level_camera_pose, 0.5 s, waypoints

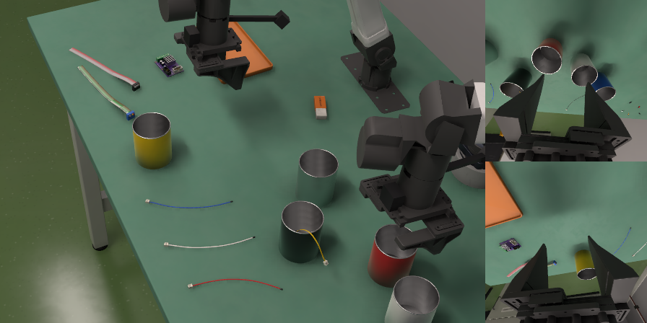R 6 927 1118, -5 100 -5, 40 -3 -92, 75. L 303 891 716, -6 100 -5, 38 -2 -92, 75. Camera 1054, 2 72 69, 100 -3 0
R502732530495600495540497408075 L576723429494600495538498408075

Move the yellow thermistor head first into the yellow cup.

R509729515489599495565503424032 L587724415495600494542496409075
